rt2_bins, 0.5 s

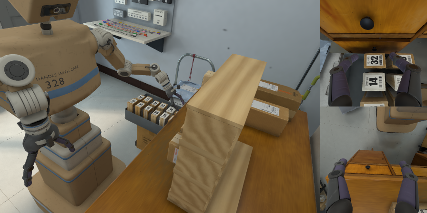R 349 -279 406, 0 0 -100, 0 100 0, 126, tips 0 -74 146, 0 74 147. L 432 564 177, 70 3 -71, 4 -100 0, 76, tips 0 47 146, 0 -46 147. Base. Camera 786 -456 915, -36 73 -58, 86 50 8

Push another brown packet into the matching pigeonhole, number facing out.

0 128 128 128 128 128 128 0 128 128 128 128 128 128 128 128 103 128 128 128 100 128 128 128 128 128 128 128 128 128
